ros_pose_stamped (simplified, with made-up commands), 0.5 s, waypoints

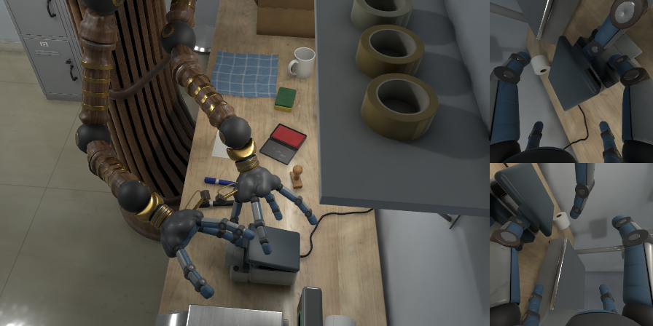R 726 -642 170, 96 -3 -28, 11 -87 48, 195, tips 0 -110 179, 109 0 179, 0 109 179, -109 0 179. L 769 -471 122, 62 -34 -71, -75 -52 -42, 194, tips 0 104 181, 110 0 179, 0 -110 179, -110 0 179. Camera 1005 -1069 1210, -30 54 -78, 86 51 2
right_pose: {position: {x: 0.7263, y: -0.6419, z: 0.1702}, orientation: {x: 0.775, y: 0.196, z: 0.578, w: 0.166}}
right_gripper: {position: 0.1954}
right_thumb: {thumb_x: 0.0000, thumb_y: -0.1098, thumb_z: 0.1786}
right_index: {index_x: 0.1094, index_y: 0.0000, index_z: 0.1790}
right_middle: {middle_x: 0.0000, middle_y: 0.1094, middle_z: 0.1790}
right_ring: {ring_x: -0.1094, ring_y: 0.0000, ring_z: 0.1790}
left_pose: {position: {x: 0.7687, y: -0.4713, z: 0.1217}, orientation: {x: -0.782, y: 0.492, z: -0.383, w: 0.026}}
left_gripper: {position: 0.1941}
left_thumb: {thumb_x: 0.0000, thumb_y: 0.1039, thumb_z: 0.1808}
left_index: {index_x: 0.1098, index_y: 0.0000, index_z: 0.1788}
left_middle: {middle_x: 0.0000, middle_y: -0.1098, middle_z: 0.1788}
left_ring: {ring_x: -0.1098, ring_y: 0.0000, ring_z: 0.1788}

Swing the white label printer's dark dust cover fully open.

right_pose: {position: {x: 0.7280, y: -0.6437, z: 0.1689}, orientation: {x: 0.775, y: 0.194, z: 0.579, w: 0.166}}
right_thumb: {thumb_x: 0.0000, thumb_y: -0.1096, thumb_z: 0.1789}
left_pose: {position: {x: 0.7687, y: -0.4663, z: 0.0966}, orientation: {x: -0.767, y: 0.504, z: -0.389, w: 0.085}}
left_gripper: {position: 0.1954}
left_thumb: {thumb_x: 0.0000, thumb_y: 0.1245, thumb_z: 0.1733}
left_ring: {ring_x: -0.1099, ring_y: 0.0000, ring_z: 0.1788}
